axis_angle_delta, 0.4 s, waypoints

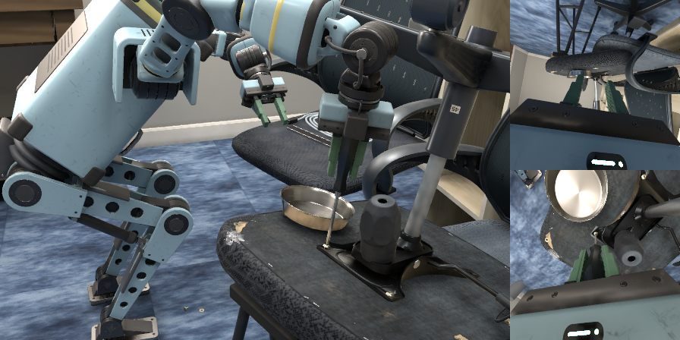R 369 -718 811, -9 8 -99, 92 -37 -11, 26. L 419 -226 707, 4 -87 -50, 100 5 0, 40. Camera -22 -1484 1227, 27 86 -44, 96 -29 1

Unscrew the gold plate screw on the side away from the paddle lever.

right position: -0.4 0.0 -0.5; rotation: 0.11 -0.05 0.99 46.5; gripper: 0.0
left position: 0.0 0.0 0.0; rotation: -0.98 0.12 -0.16 0.1
